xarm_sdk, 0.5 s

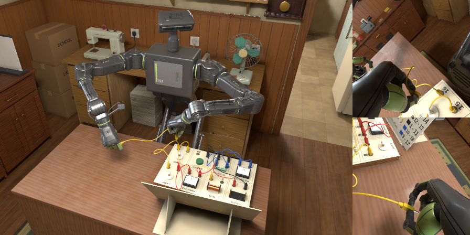R 523 -103 903, -35 2 -94, 73 63 -26, 1, tips 19 35 106, 23 56 108, 6 45 63, -10 43 56, -22 42 51. L 383 147 938, -1 0 -100, 17 99 0, 0, tips 15 -37 124, 16 -58 125, 7 -44 63, -10 -42 56, -22 -41 51. Base. Camera 1437 487 1827, -78 -25 -58, -32 95 1
right.set_servo_cartesian([523.5, -103.2, 903.4, -164.4, -13.9, 126.7])
right.set_gripper_position(4)
right.move_thumb(18.7, 34.9, 106.0)
right.move_index(22.5, 56.0, 108.1)
right.move_middle(6.3, 44.8, 62.9)
right.move_ring(-9.7, 43.0, 55.9)
right.move_little(-22.1, 41.9, 50.6)
left.set_servo_cartesian([383.0, 147.5, 937.6, -179.9, -0.5, 170.1])
left.set_gripper_position(0)
left.move_thumb(15.1, -37.1, 124.2)
left.move_index(16.1, -58.1, 125.1)
left.move_middle(6.8, -44.1, 63.0)
left.move_ring(-9.8, -42.3, 56.1)
left.move_little(-21.7, -41.0, 51.4)
base.move(0.0, 0.0, 0.0)

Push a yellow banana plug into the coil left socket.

right.set_servo_cartesian([494.5, 18.7, 906.4, -157.9, -19.4, 121.9])
right.set_gripper_position(0)
right.move_thumb(22.8, 46.9, 100.0)
right.move_index(20.7, 44.2, 100.8)
right.move_middle(6.3, 44.8, 62.8)
right.move_ring(-9.8, 43.2, 55.9)
right.move_little(-21.8, 41.9, 50.5)
left.set_servo_cartesian([351.0, 256.7, 908.6, -179.9, -0.5, 163.7])
left.move_thumb(18.0, -59.3, 115.3)
left.move_index(19.8, -37.1, 116.2)
left.move_middle(6.7, -44.1, 62.9)
left.move_ring(-9.9, -41.8, 56.2)
left.move_little(-21.2, -40.6, 51.6)
base.move(0.1, -0.1, 0.0)
